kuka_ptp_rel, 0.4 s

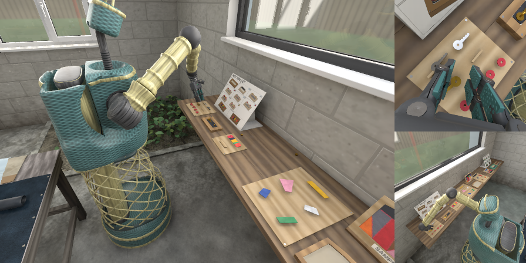R joints 127 -15 46 89 124 69 146, 677 196 73, 15 -39 -91, -93 -36 0, 31. Torso joints 597. Base. Camera 32 -1070 733, 36 74 -57, 90 -44 1

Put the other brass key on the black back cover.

PTP_REL {A1 -1.47, A2 -0.74, A3 -1.05, A4 -0.14, A5 -0.81, A6 -1.32, A7 0.85}
